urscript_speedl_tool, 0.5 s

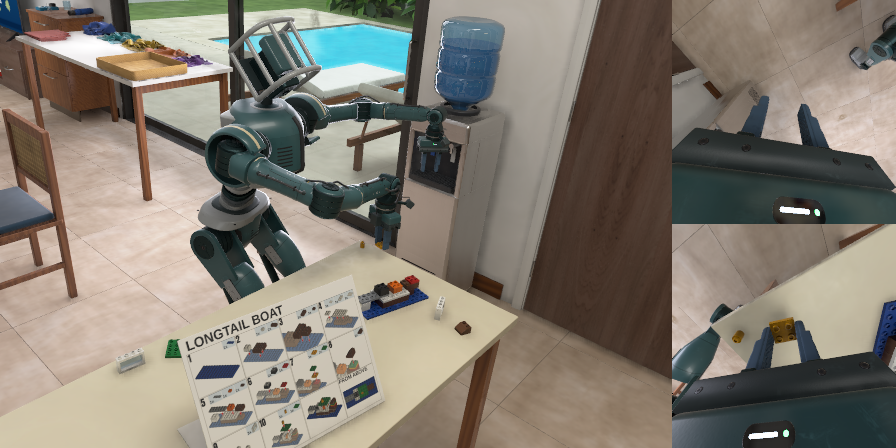R 203 911 1642, 1 100 0, 54 0 -84, 31. L 408 812 2076, -1 100 1, -99 0 -12, 41. Base. Camera 967, 3 46 89, 100 -6 0

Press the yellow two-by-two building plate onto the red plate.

speedl(in_tool([-0.032, 0.163, -0.053, 0.00, 0.00, 0.00]), a=5) # right
rq_move(228) # right
speedl(in_tool([0.000, 0.000, 0.000, 0.00, 0.00, 0.00]), a=5) # left
rq_move(159) # left
set_base([0.000, 0.000, 0.000])
